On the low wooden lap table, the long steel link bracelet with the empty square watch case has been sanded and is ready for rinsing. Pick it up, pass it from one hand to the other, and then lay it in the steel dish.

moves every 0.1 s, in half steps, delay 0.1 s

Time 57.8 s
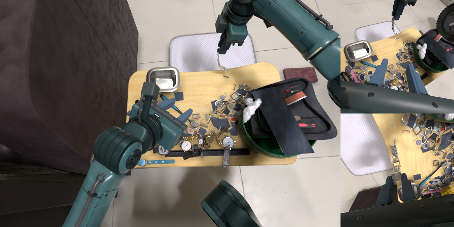C569 R524638352482598499504500400018e576594291 L493620295545567559579500439040e436599196

R468398440494470508500
R458410422495462511500e518472509
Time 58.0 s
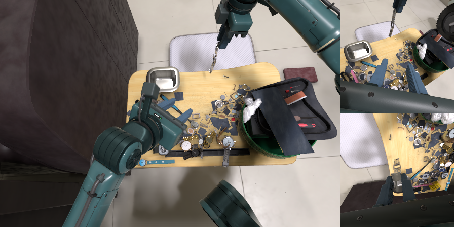C569 R521627346480598496513499401018e578591292 L493620295545567559579500439040e436599196

R453422409494454513500e526458512
R448432398491448513500e518456512
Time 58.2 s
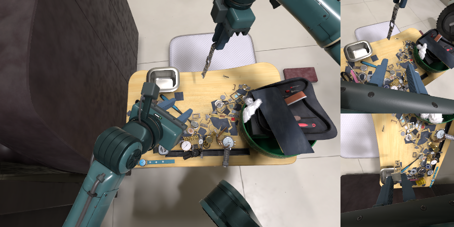C569 R516617337477597491528498404018e580588292 L493620295545567559579500439040e436599196

R445438394490446515500e506462513
R449442396490448515500e497472512
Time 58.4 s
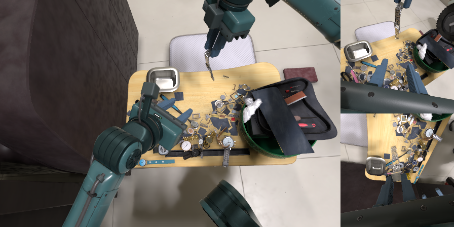C569 R510610326475595484547497412018e582584294 L493620295545567559579500439040e436599196

R453448404490452515500e487478513 L500502500
R459456420492460512500e481488511 L500506500
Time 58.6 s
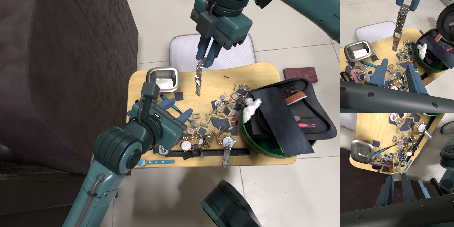C569 R505604315474594476563498423018e582580295 L493620295545567559579500439040e436599196

R467466437495468511500e480492508 L500514500e511516495
R478476457496478507500e487492508 L500518500e516522494
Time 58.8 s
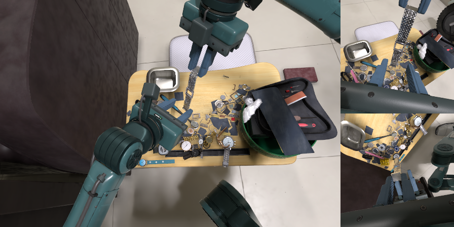C569 R501600307474592470573499432018e580579297 L493621295545567559579500439040e437599196

R486484474497486505500e492490504 L500514500e516518494
R492492487 L500508500
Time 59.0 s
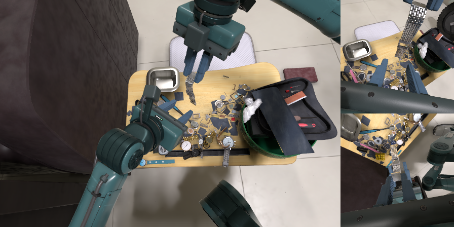C569 R499598303475591467578499438018e578578297 L493623295545567559579500439040e438602195

L500504500
hold
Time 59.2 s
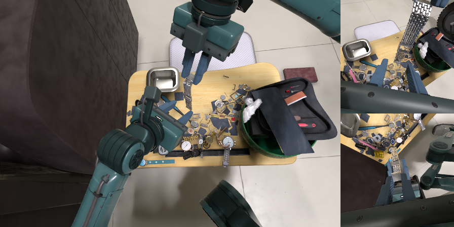C569 R498597301474591467579500439018e578577298 L494623295545567559579500439040e440603195

R500500500
hold
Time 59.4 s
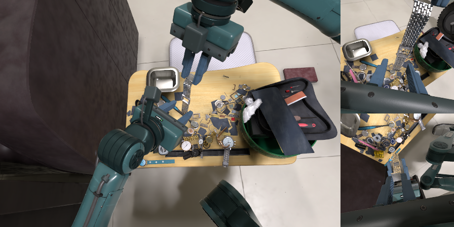C569 R498597301474591467579500439018e578577298 L493623295545567559579500439040e440603195

hold
hold
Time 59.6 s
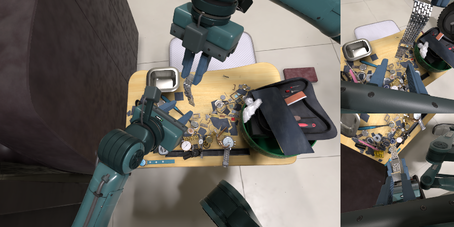C569 R498597301474591467579500439018e578577298 L493623295545567559579500439040e440603195

hold
hold
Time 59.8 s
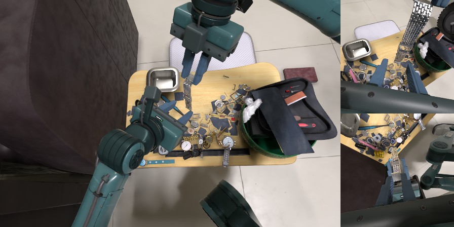C569 R498597301474591467579500439018e578577298 L493623295545567559579500439040e440603195

hold
hold
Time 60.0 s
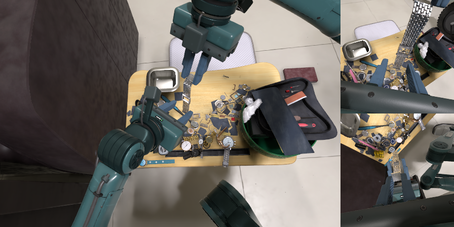C569 R498597301474591467579500439018e578577298 L493623295545567559579500439040e440603195

hold
hold
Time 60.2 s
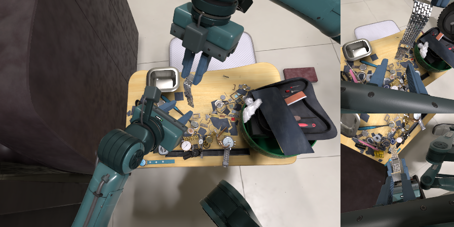C569 R498597301474591467579500439018e578577298 L493623295545567559579500439040e440603195

hold
hold
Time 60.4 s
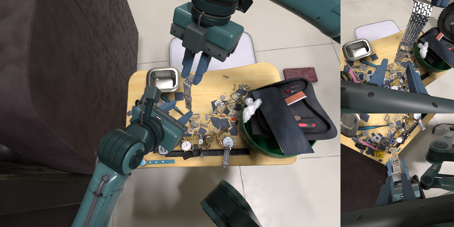C569 R498597301474591467579500439018e578577298 L493623295545567559579500439040e440603195

hold
hold
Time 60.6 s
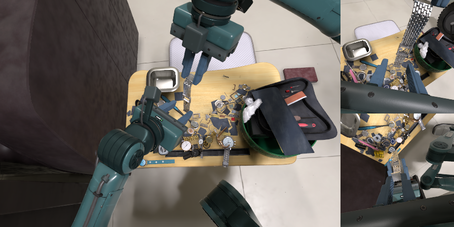C569 R498597301474591467579500439018e578577298 L493623295545567559579500439040e440603195

hold
hold
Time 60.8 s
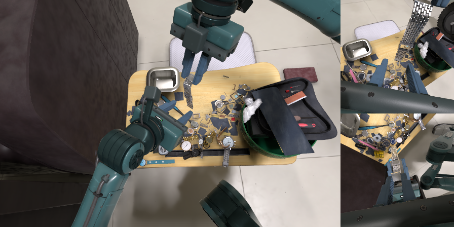C569 R498597301474591467579500439018e578577298 L493623295545567559579500439040e440603195

hold
hold
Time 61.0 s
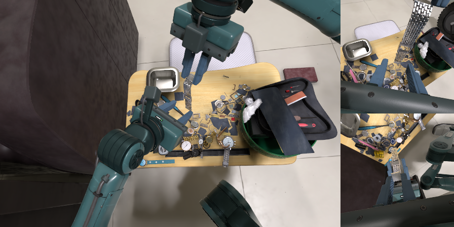C569 R498597301474591467579500439018e578577298 L493623295545567559579500439040e440603195

hold
hold
